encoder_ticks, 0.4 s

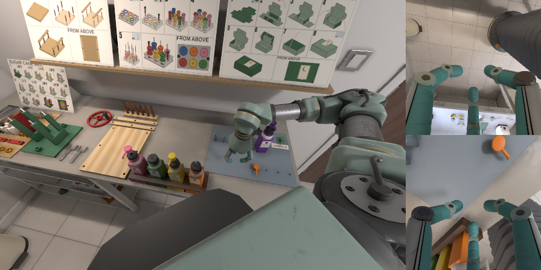R joints 68 67 -88 130 -138 97 59, 342 -308 134, -1 1 -100, -91 41 1, 39, tips 0 -28 146, 24 14 146, -23 14 146. L joints 14 130 14 103 -93 133 -117, 269 424 585, 0 0 -100, 5 -100 0, 40, tips 0 28 146, 24 -14 146, -24 -14 146. Torso joints 461. Head -25 50. Camera 93 -33 693, 58 -28 -77, -43 -90 0
2817,2814,1044,3525,479,3154,2715,39,0,-28,146,24,14,146,-23,14,146,2205,3527,2210,3217,991,3566,717,40,0,28,146,24,-14,146,-24,-14,146,461,1759,2617

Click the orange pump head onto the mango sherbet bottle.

2699,2943,1024,3455,489,2955,2636,39,0,-27,146,24,14,146,-24,14,146,2203,3527,2210,3217,991,3565,717,40,0,28,146,24,-14,146,-24,-14,146,461,1760,2617
